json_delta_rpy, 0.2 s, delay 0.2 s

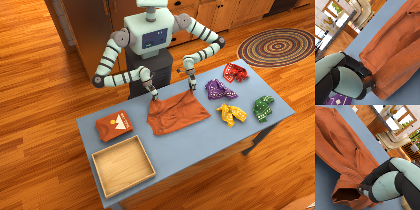R 395 -139 922, 10 2 -99, 98 17 10, 0, tips 15 40 102, 16 48 105, 3 41 102. L 417 148 907, 11 0 -99, -99 0 -11, 0, tips 14 -38 101, 18 -49 105, 3 -45 103. Base. Camera 1168 -522 2098, -50 27 -82, 43 90 3

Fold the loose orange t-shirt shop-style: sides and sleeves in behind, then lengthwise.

{"right": {"position": {"x": -5.6, "y": 0.7, "z": -3.3}, "rotation": {"roll": -0.1, "pitch": 1.4, "yaw": 0.0}}, "left": {"position": {"x": -3.6, "y": 0.2, "z": -3.1}, "rotation": {"roll": -0.3, "pitch": 1.4, "yaw": 0.0}}}
